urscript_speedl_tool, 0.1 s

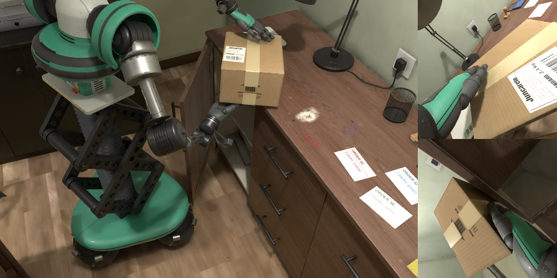R 65 890 1137, 25 -91 34, 55 42 72, 31, tips 55 104 74, 27 145 95, 4 156 99, -18 146 96, -40 123 85. L 111 829 1332, -5 100 -4, -99 -5 9, 33, tips 56 -104 74, 27 -145 95, 2 -158 96, -19 -146 95, -40 -123 85. Camera 1764, -2 71 70, 100 3 0

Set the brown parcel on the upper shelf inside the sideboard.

speedl(in_tool([-0.042, -0.067, -0.030, 0.01, 0.09, -0.23]), a=5) # right
rq_move(181) # right
set_thumb([0.000, 0.000, 0.000]) # right
set_index([0.000, 0.012, -0.015]) # right
set_middle([0.000, -0.005, 0.010]) # right
set_ring([-0.001, -0.005, 0.014]) # right
set_little([0.000, 0.000, 0.000]) # right
speedl(in_tool([0.056, 0.017, 0.003, -0.09, -0.11, 0.23]), a=5) # left
rq_move(176) # left
set_thumb([0.000, 0.000, 0.000]) # left
set_index([0.000, 0.000, 0.000]) # left
set_middle([0.000, 0.000, 0.000]) # left
set_ring([-0.003, -0.007, -0.009]) # left
set_little([0.000, 0.000, 0.000]) # left
